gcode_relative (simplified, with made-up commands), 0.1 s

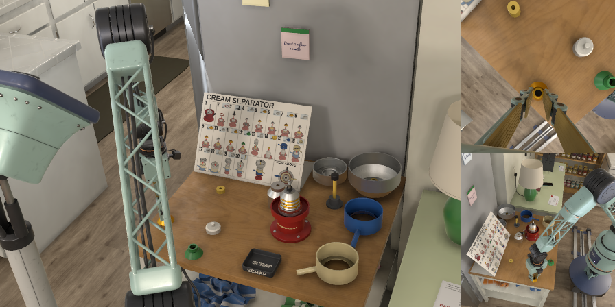R 748 66 783, 0 0 -100, -98 -19 0, 29. Base. Camera -825 -172 1992, 84 0 -54, -6 -100 -8

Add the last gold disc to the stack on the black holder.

G91 G1 X-1.0 Y-4.7 Z11.5 A0.1 B0.1 C0.0 S22.8
